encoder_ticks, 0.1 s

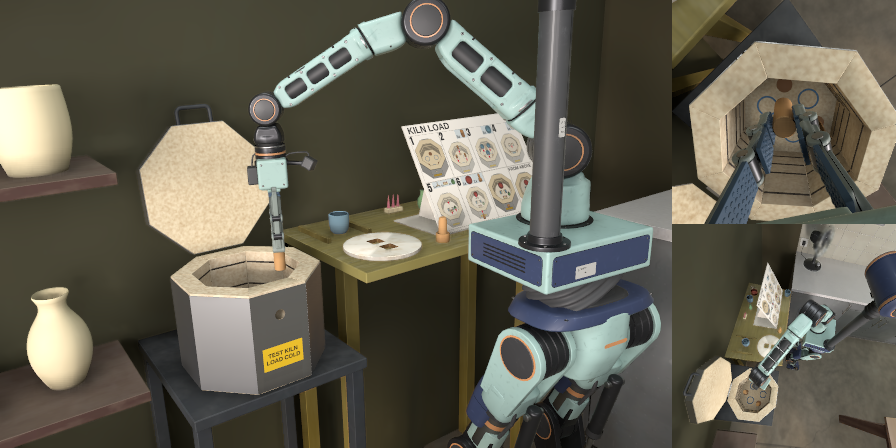R joints -56 41 6 80 -4 60 -9, 317 502 993, -1 0 -100, -95 31 1, 23. Torso joints 396. Base. Camera -823 891 1370, 87 -40 -28, -43 -90 -5
1408,2512,2115,2956,2001,2730,1946,23,396,0,0,2048

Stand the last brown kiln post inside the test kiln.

1409,2514,2115,2965,2001,2717,1946,0,396,0,0,2048
